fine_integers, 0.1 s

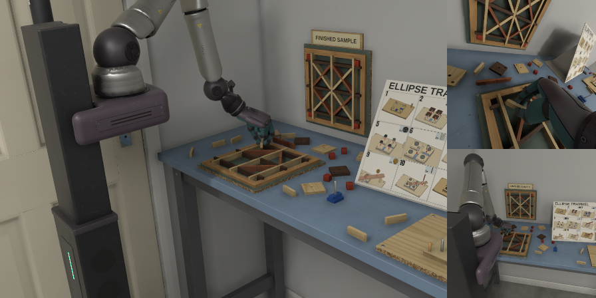R 524 21 934, 18 10 -98, 70 -71 6, 3, tips 15 38 124, 23 56 125, 6 56 125, -10 42 56, -22 41 51. Base. Camera -475 -1225 1508, 53 78 -35, 81 -59 -8
52426,2125,93358,-28683,-11900,-3243,323,1505,3766,12424,2342,5599,12544,593,5580,12500,-989,4224,5610,-2202,4148,5081,0,0,0

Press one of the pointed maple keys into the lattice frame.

52446,2153,93305,-28667,-11909,-3237,0,1696,5302,11887,2195,4831,12273,618,4931,12243,-1001,4207,5636,-2171,4149,5070,-1,5,2
